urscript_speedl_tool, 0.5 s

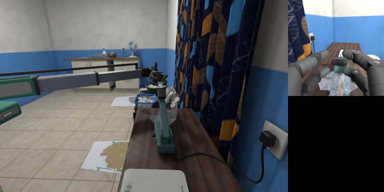R 94 203 839, 14 6 -99, -99 0 -14, 23, tips 18 -20 147, 18 19 147, -18 19 147, -18 -20 147. Camera 458, -1 33 94, 100 2 0

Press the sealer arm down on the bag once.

speedl(in_tool([0.087, 0.000, -0.007, 0.00, 0.00, 0.00]), a=5)
rq_move(207)
set_thumb([0.000, 0.000, 0.000])
set_index([0.000, 0.000, 0.000])
set_middle([0.000, 0.000, 0.000])
set_ring([0.000, 0.000, 0.000])
